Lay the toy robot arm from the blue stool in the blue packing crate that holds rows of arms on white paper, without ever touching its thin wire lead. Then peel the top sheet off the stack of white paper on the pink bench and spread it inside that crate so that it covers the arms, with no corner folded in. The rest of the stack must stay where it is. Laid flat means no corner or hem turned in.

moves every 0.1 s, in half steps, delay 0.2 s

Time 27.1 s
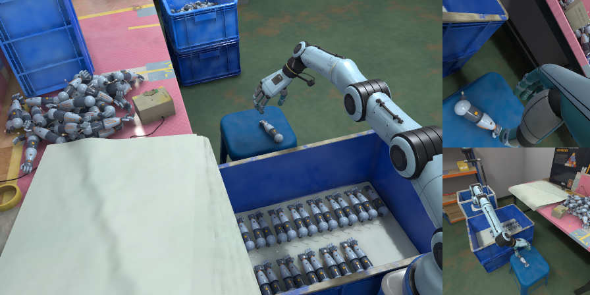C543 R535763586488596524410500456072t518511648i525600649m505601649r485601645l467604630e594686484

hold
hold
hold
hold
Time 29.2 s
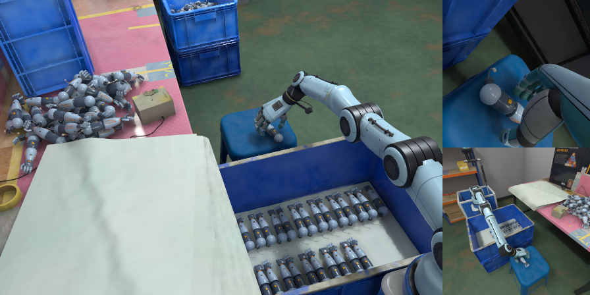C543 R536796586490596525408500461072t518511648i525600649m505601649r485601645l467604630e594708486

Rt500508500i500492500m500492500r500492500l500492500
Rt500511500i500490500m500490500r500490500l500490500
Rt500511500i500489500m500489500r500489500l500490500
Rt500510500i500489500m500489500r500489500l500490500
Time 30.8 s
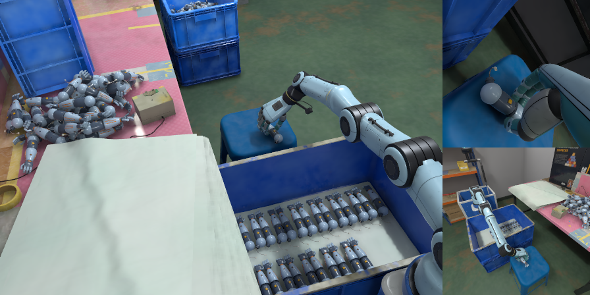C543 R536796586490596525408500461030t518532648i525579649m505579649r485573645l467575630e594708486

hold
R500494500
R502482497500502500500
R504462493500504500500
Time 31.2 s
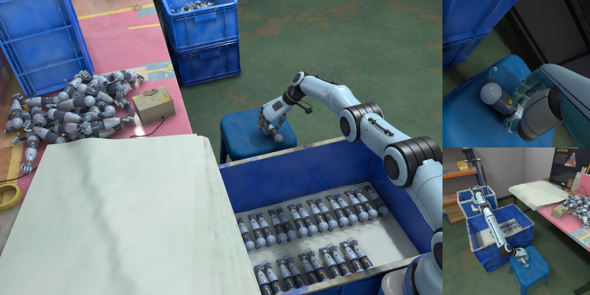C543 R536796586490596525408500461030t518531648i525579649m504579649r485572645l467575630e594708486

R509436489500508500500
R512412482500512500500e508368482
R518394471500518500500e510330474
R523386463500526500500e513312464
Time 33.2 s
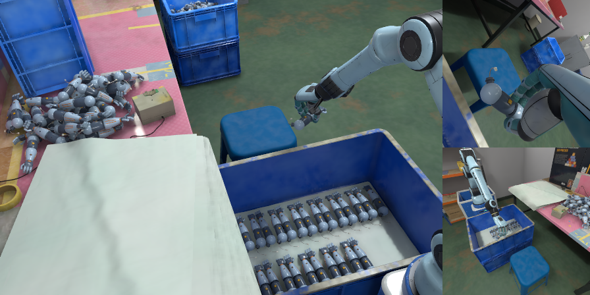C543 R568742539521596516441499581030t518531648i525579649m504579649r485572645l467575630e601611435

R563502404497568496500
R564506403497568496500e493476455
R565512401497568496500
R565516401498566499500t500520495i500487497
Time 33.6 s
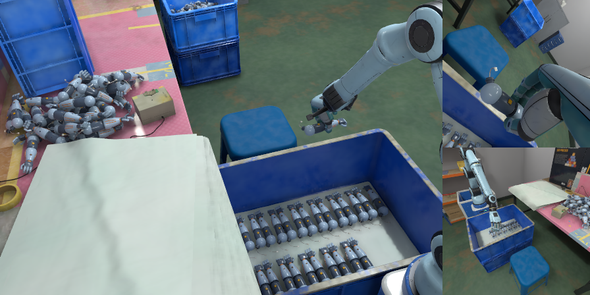C543 R578741523525597507477499597030t518531648i525579649m504579649r485572645l467575630e601601427

R566520399498566499500
R566518399498568499500
R565520401498568499500
R565520401498568499500
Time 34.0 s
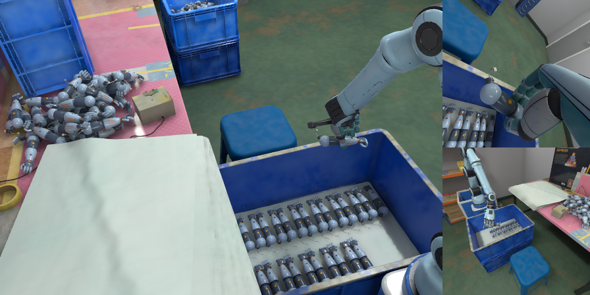C543 R590743504526597496517499599030t518531648i525579650m504579649r485572645l467575630e600598419

R565526401497568498500
R567534400497568498500
R566548402498566499500
R567564405498566499500
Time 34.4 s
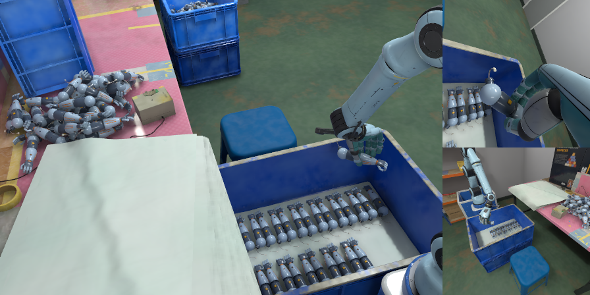C543 R602747486522597486555500584030t518531648i525579650m504579649r485572645l467575630e600597416

R564584410498564499500
R560604417498560499500
R553622429498552499500
R546634443498544499500
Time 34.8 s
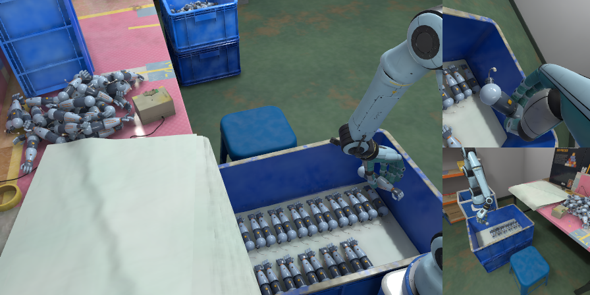C543 R613758469515596478583500556030t518531648i525579650m504579649r485572645l467575630e599601420

R537644459500534500500
R527650472500524500500
R521654482500518500500
R517654486500514500500
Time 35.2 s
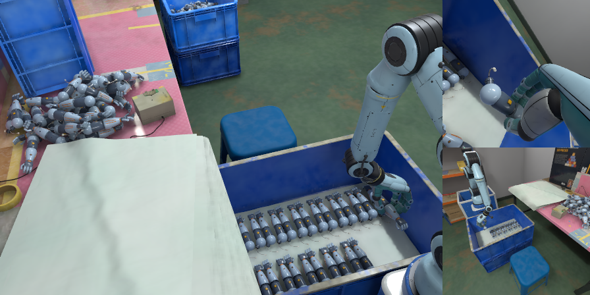C543 R620782459509596475594500534030t518531648i525579650m504579649r485572645l467575630e595616438

R515654490500512500500
R514650492502510501500
R513638493502510501500e495636554
R511618492502508501500
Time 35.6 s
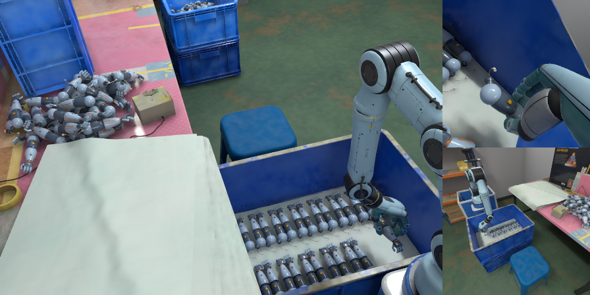C543 R623809456507596473597500525030t518531648i525579650m504579649r485572645l467575630e592640457

R508588493502506501500
R505560496
R503532499502502501500
R500514500
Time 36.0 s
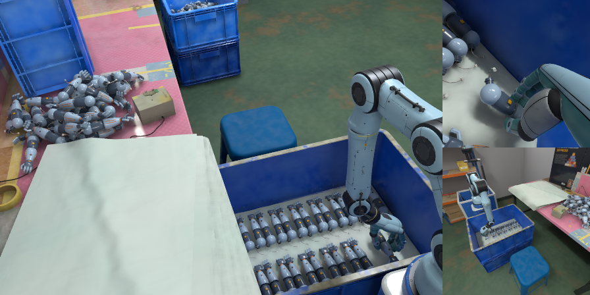C543 R625828455505596473598501521030t518531648i525579650m504579649r485572645l467575630e591662465

hold
R500500500
hold
hold
R500500500
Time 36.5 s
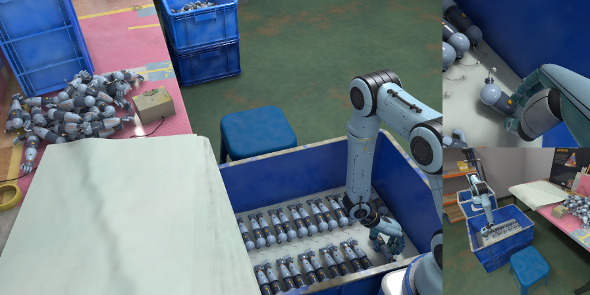C543 R625831455505596474598501520030t518531648i525578650m504579649r485572645l467575630e591666466

R500506500
R500510500
R500514500
R500514500
R500514500
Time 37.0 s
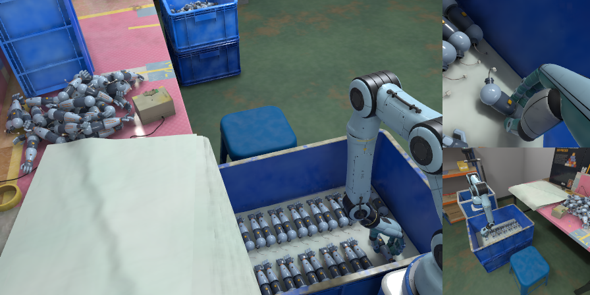C543 R625832455505596474598501520030t518531648i525578650m504579649r485572645l467575630e591667467

R500514500
R500514500
R500512500
R500498500
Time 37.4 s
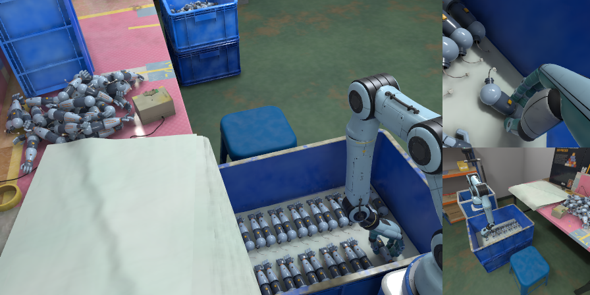C543 R625835455505596474598501520030t518531648i525578650m504579649r485572645l467575630e591670467

R500498500
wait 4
Rt500514497i499491498m501496499
Rt500504499i500497499m500499499r500499500
Rt500499500i500501500m500501500r500501500
Rl500501500
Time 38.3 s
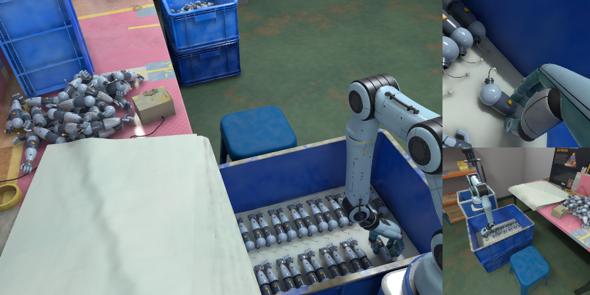C543 R625835455505596474598501520030t518531648i525578650m505579649r485572645l467575630e591670467

Ri500501500m500501500r500502500l500502500
Rt500499500i500501500m500501500
Rt500497500i500503500m500504500r500504500l500504500
Rt500493500i500508500m500507500r500509500l500509500
Rt500492500i500510500m500509500r500512500l500513500
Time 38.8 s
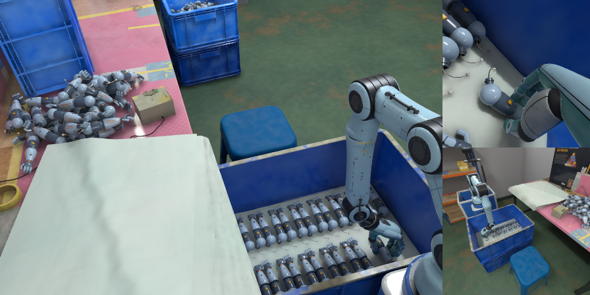C543 R625835455505596474598501520034t518529648i525580650m505580649r485574645l467576630e591670467

Rt500495500i500507500r500513500l500513500
hold
hold
hold
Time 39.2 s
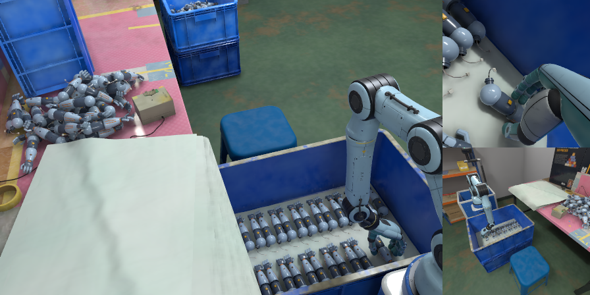C543 R625835455505596474598501520051t517521648i525590650m505589649r485586645l467589630e591670467

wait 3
R500488500
R497474501
R495444502500498500500
R495418502500496500500
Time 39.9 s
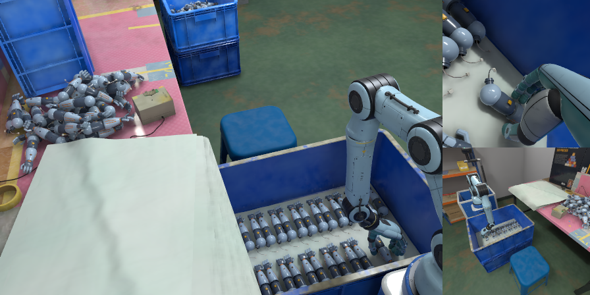C543 R625835455505596474598501520052t517521648i525590650m505590649r485590645l467593630e591669467

R492384502500494500500
R489362503500492500500
R482344504500488500500
R478338502500484500500
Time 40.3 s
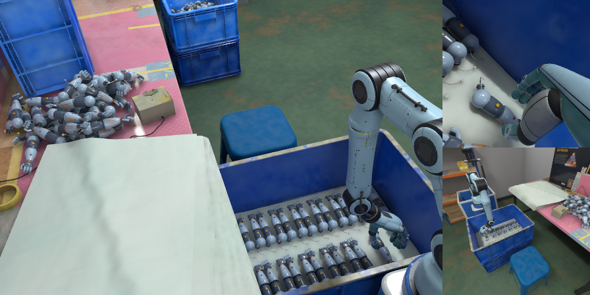C543 R624822455505597474598501522052t517521648i525590650m505590649r485590645l467593630e591657463

R467338498502476501500
R456340496503468502500t500503500i500497500m500498500r500498500l500499500
R439344494504458500500t501505500i500496500m500499500l500498500
R427348491506448501500t501511499i500494499m500498500
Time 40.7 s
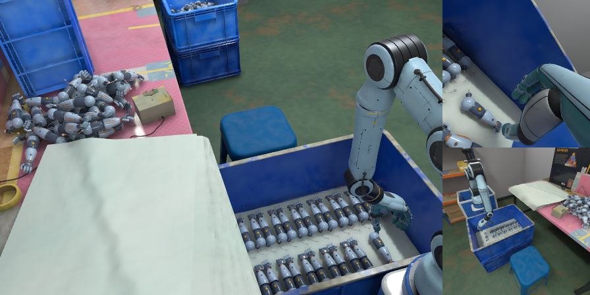C543 R621795456507597476595501531052t517521648i525590650m505590649r485590645l467593630e592630448

R413358488508440502500t500501500i500499500
R405368486509434505500i500501500
R401382484509430505500i500502500
R400394483510430506500
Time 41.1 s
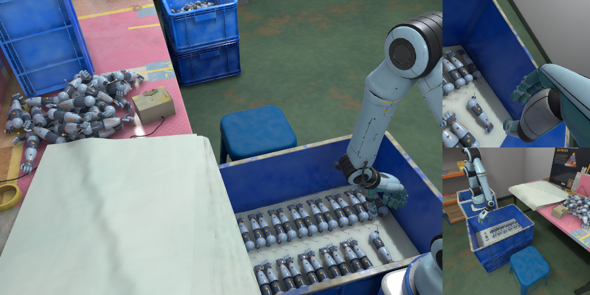C543 R609768455512598483583499556040t518529648i525585649m505588649r485588645l467591630e592606422

R400404483511430504500t500499500
R399408485510428506500e572460375
R399410485510428506500e592476377
R400410483510428506500e601486385
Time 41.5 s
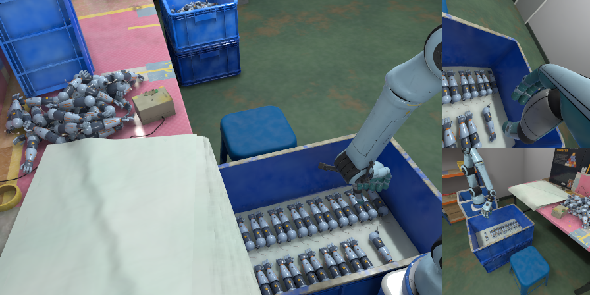C543 R592749454515599495553496585045t518525648i525587649m505588649r485588645l467591630e599593397

R400410483510428506500e602494399
R397412484510428506500e596498414
R393414482509428505500e585498431
R390418480509428505500e569496447
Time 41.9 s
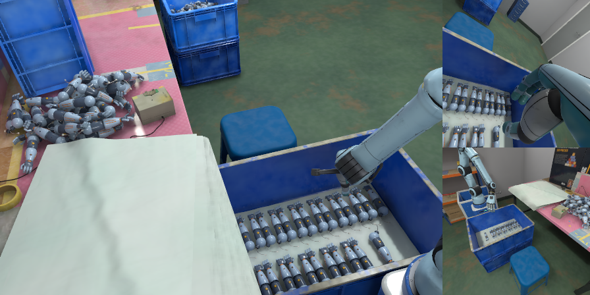C543 R575734452512599508514491599046t518524648i525587649m505588649r485588645l467591630e614589377

R386420478508428507500
R383424476506428506500
R377428475504428505500
R369432472504428505500
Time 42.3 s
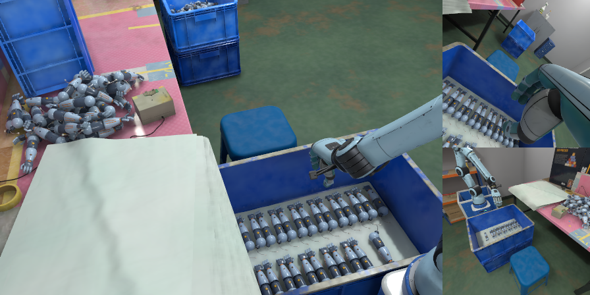C543 R556720449505598517472485595046t518524648i525587649m505588649r485588645l467591630e626589367

R364438469503426502500
R362444469502428501500
R377456470500440500500
R397466475500452500500
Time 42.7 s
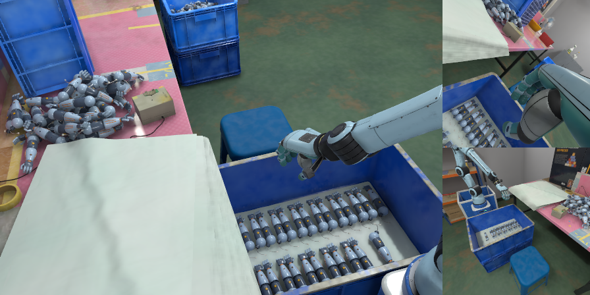C543 R534708445496598520436482575046t518524648i525587649m505588649r485588645l467591630e628587366

R412476476498460499500
R419478480498464499500
R421480481498466499500
R424484480498470499500
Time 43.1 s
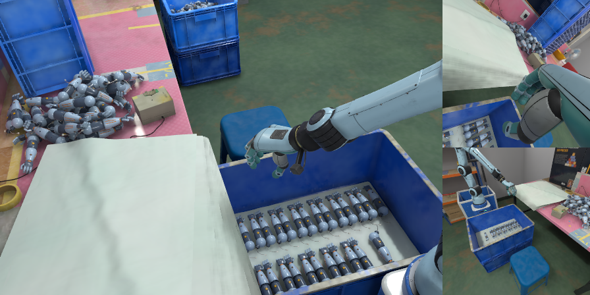C543 R515702440491598518416483551046t518524648i525587649m505588649r485588645l467591630e620584371

R427488480497472498500
R427488480497472496500
R423488478497470496500
R396488469497462494500
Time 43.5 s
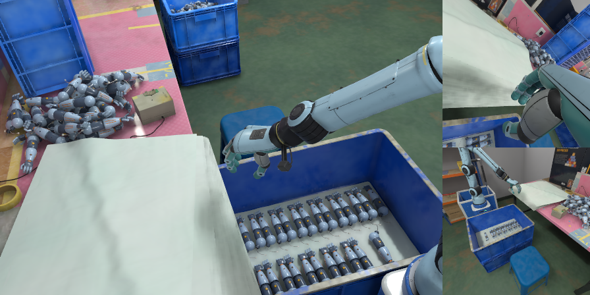C543 R502700436489598516407484534046t518524648i525587649m505588649r485588645l467591630e612582376

R363490458495452493500
R339494451494446490500
R330496448492442489500
R328498447492442489500
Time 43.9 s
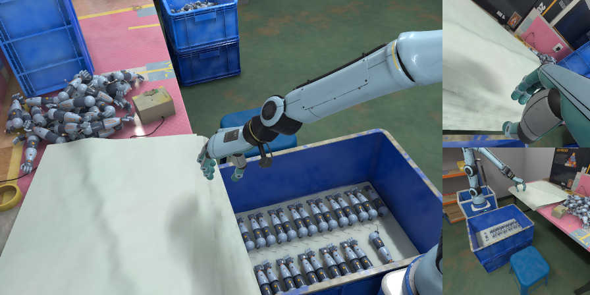C543 R485698432490599512402489513046t518524648i525587649m505588649r485588645l467591630e601584382

R327500445491442491500
R329504445491444491500
R330510448493448492500
R343522453494454494500
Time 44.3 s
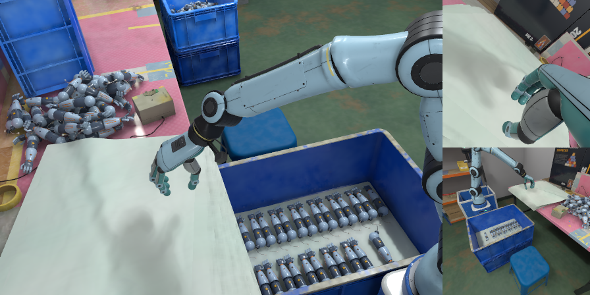C543 R456698423495600506402496480046t518524648i525587649m505588649r485588645l467591630e576593390

R359536458493462496500
R380546465494470499500
R399548471496478500500
R427540480497486501500
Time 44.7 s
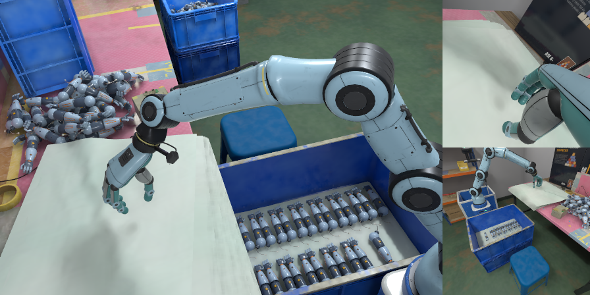C543 R429701415500600502412501453046t518524648i525587649m505588649r485588645l467591630e551608396

R451530486499492502500
R473516494
hold
hold
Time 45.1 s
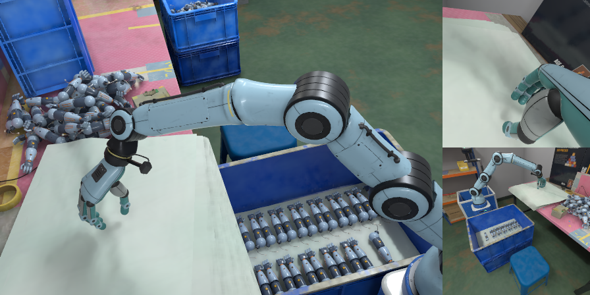C543 R415708411501600500417501444046t518524648i525587649m505588649r485588645l467591630e537621398

hold
hold
R500502500
R501512498
R501522498
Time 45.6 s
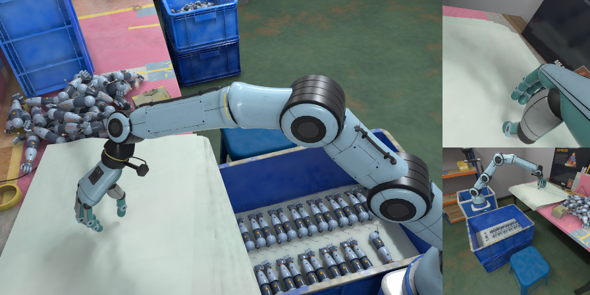C543 R413709411500600500417500444046t518524648i525587649m505588649r485588645l467591630e535623398

R501528498499500502500
R501528498
R503524499
R501518498
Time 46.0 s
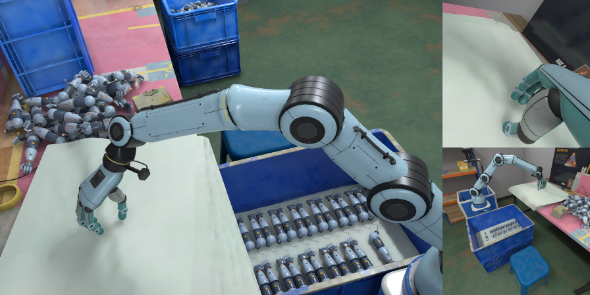C543 R413712410500600500417500444046t518524648i525587649m505588649r485588645l467591630e535623399

R500512500
R500510500
R500510500
hold
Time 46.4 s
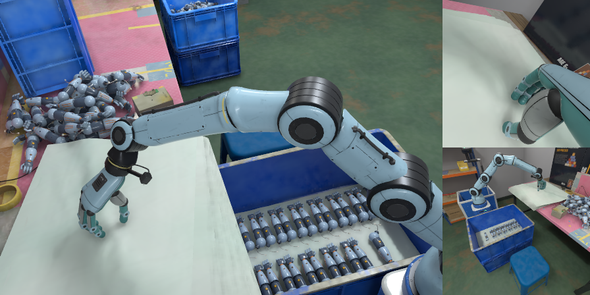C543 R413715410499600500417499444046t518524648i525587649m505588649r485588645l467591630e534624399

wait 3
Rt500502500i500498500m500498500r500498500l501499500
Rt500505500i500495500m500495500r500495500l501496500
hold
Ri500495500m500495500r500495500l500496500
R501512498t500506500i500495500m500495500r500495500l500496500
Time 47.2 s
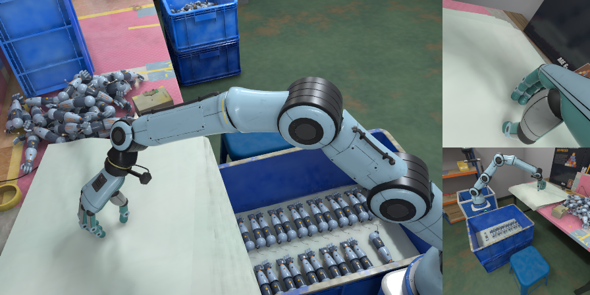C543 R413715410500600500417500444044t518524648i525586649m505586649r485586645l467590630e534624399

Ri500495500m500495500r500495500l500496500
R501510498t500507500i500495500m500494500r500495500l500496500
Rt500508500i500495500m500494500r500495500l500495500
Rt500509499i500495500m500494500r500495500l500495500
